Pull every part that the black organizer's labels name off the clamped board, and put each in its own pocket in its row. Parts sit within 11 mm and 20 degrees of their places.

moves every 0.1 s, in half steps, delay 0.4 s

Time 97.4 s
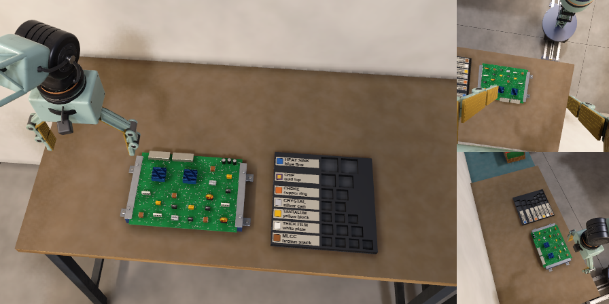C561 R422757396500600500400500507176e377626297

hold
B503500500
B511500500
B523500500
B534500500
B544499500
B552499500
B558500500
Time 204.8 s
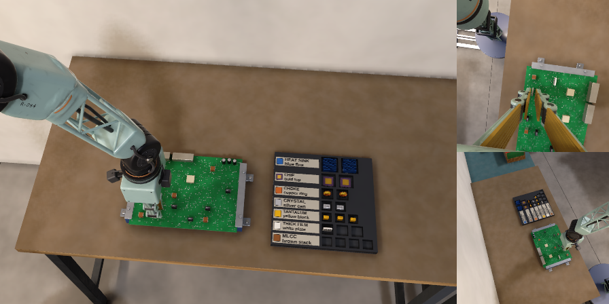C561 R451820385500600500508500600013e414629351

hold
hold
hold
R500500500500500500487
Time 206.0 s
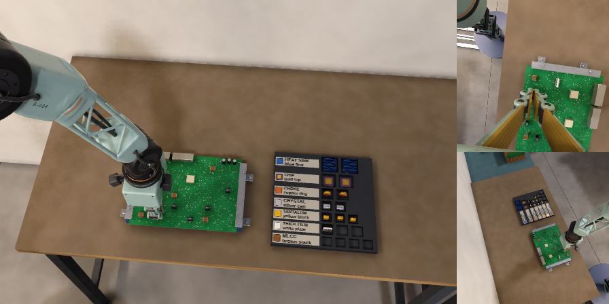C561 R451825385500600500508500600003e418632354

R502468501
R516458498
R538460497
R565474495
R589490495
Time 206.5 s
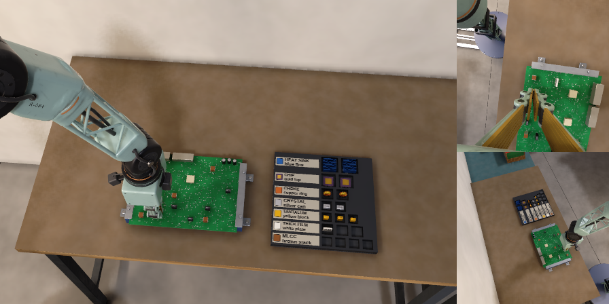C561 R451822385500600500508500600003e415629351

R605500493
R611504491
R608504492
R608504492
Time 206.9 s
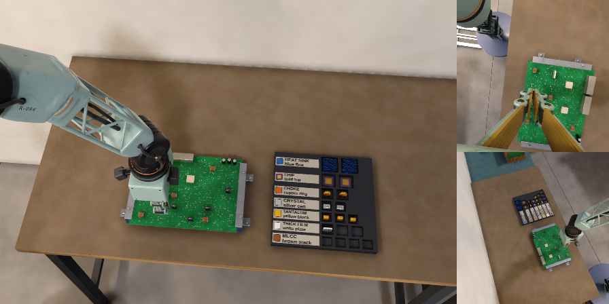C561 R458815384500600500508500600003e415627347

R608504492
R610504492
R610506492
R608506492
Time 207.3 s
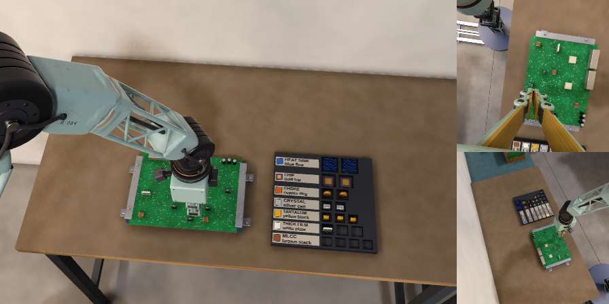C561 R481815383498600500508500600003e428634344

R610504492
R608504492
R608504492
R610504492
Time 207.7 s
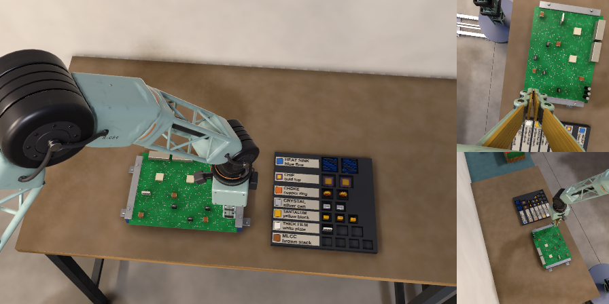C561 R507816381498600500508500600003e443644342

R610506492
R610506492
R608506492
R607504493
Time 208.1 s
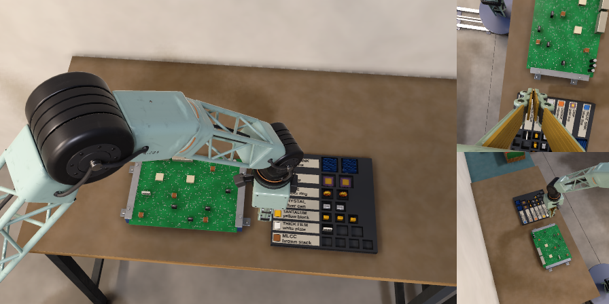C561 R527816380498600500508500600003e452651341

R607506493
R607506493
R596514493
R578526496
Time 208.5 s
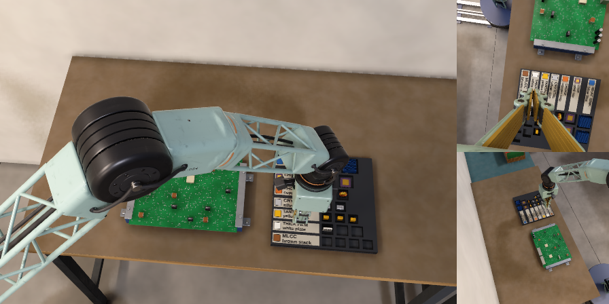C561 R550817378498600500508501600003e465664340

R551534498
R526534500
R508524501
hold
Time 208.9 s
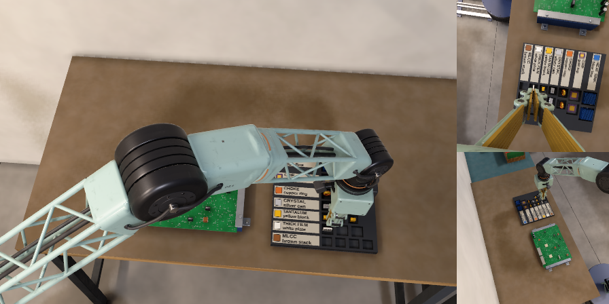C561 R574819376497600500508501600003e479683338

hold
hold
hold
hold
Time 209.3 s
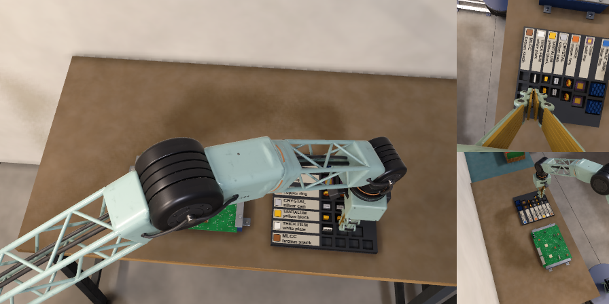C561 R579825376499600500508500600003e481687338

R500512500
R497526501
R497532501
R500524500
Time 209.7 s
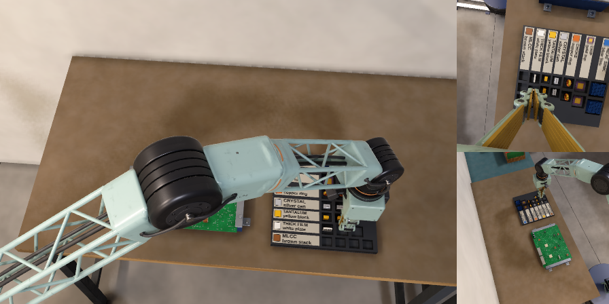C561 R579825376500600500508500600003e481687339

R502516501
R500514500
hold
R500502500500500500510
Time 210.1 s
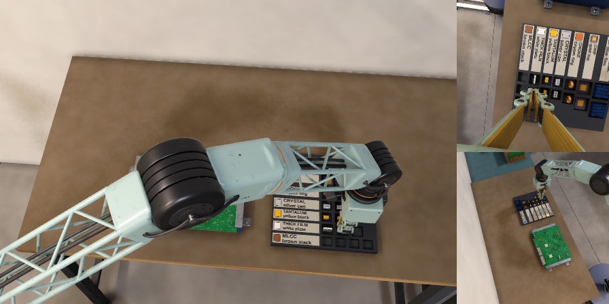C561 R579829376500600500508500600003e482689339

R500500500500500500507
hold
hold
R500498500
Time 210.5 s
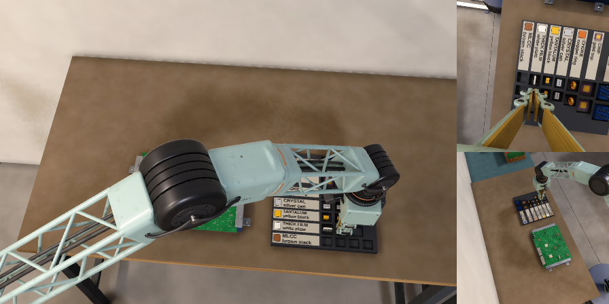C561 R579832376500600500508500600003e482690339

R500488500
R497474501
R488456503
R472448505
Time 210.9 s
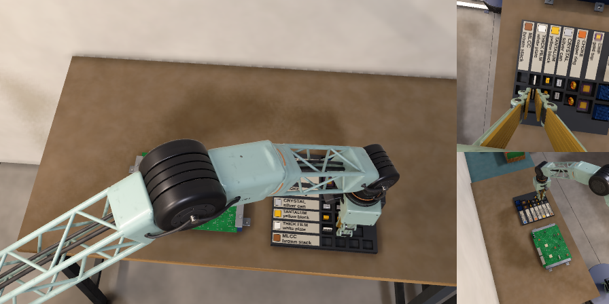C561 R579832376500600500508500600013e482690339

R441458510
R415478516
R398490520
R393492522
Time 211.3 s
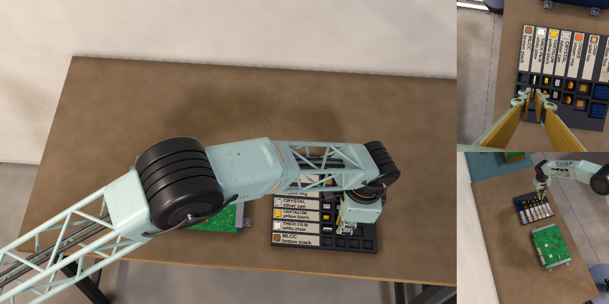C561 R578827376500600500508500600013e481687339

R393494522
R392494519
R392494519
R394496520
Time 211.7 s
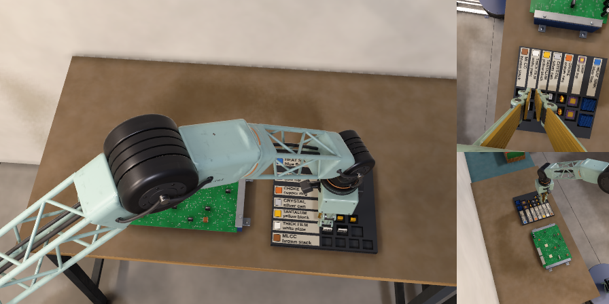C561 R562821379501600500508499600013e470671340

R393496522
R394496520
R391494521
R394496520
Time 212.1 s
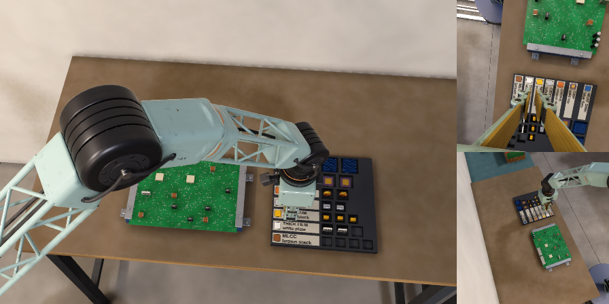C561 R539820384502600500508499600013e458658343

R394496520
R393496522
R393496522
R396496521
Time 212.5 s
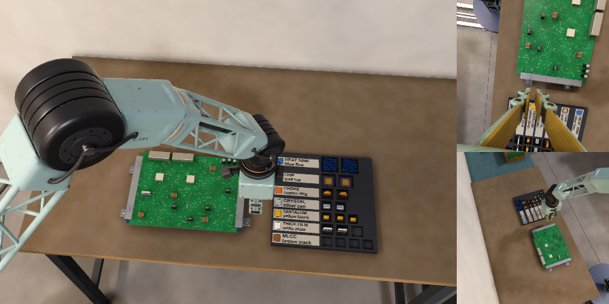C561 R516819388502600500508500600013e445648347

R396496521
R393496522
R393496522
R394496520
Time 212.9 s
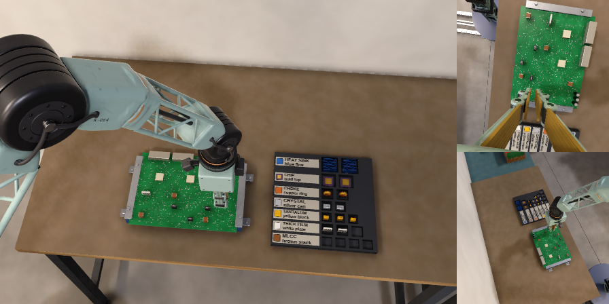C561 R493818392502600500508500600013e433640350

R394496520
R397498522
R407502519
R424508515
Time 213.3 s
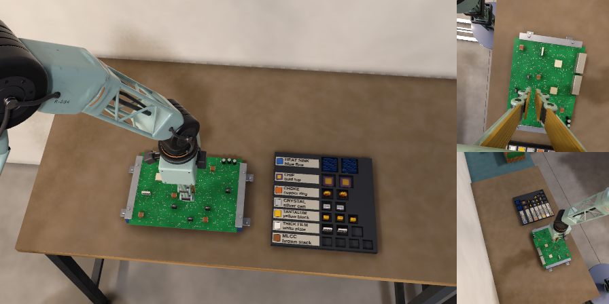C561 R470817397502600500508500600013e421634354

R453516508
R480520507
R497514503
hold
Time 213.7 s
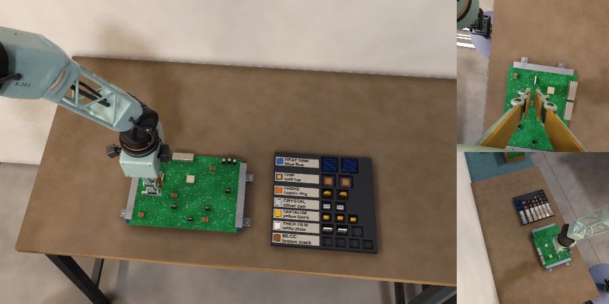C561 R446817401502600500508500600013e407629359

hold
R500500500
R500502500
R500516500
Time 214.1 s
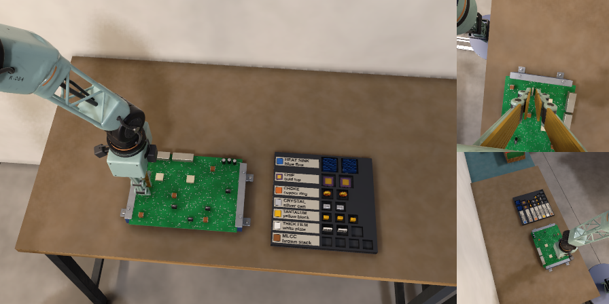C561 R442820402501600500508500600013e407630361

R500528500
R500528500
R500518500
hold
